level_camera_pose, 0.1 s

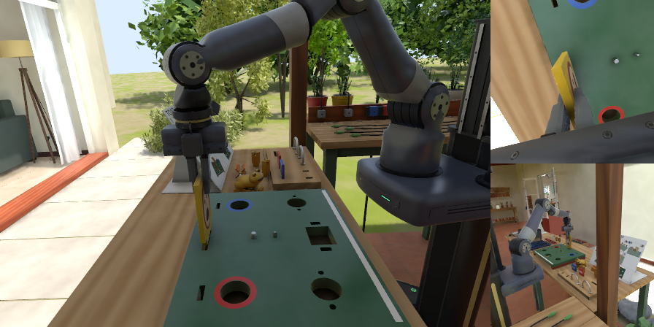R -95 228 507, 1 100 1, 100 -1 0, 9. Base. Camera 393, -2 34 94, 100 5 0
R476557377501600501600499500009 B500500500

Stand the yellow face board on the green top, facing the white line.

R476557377501600501600499500000
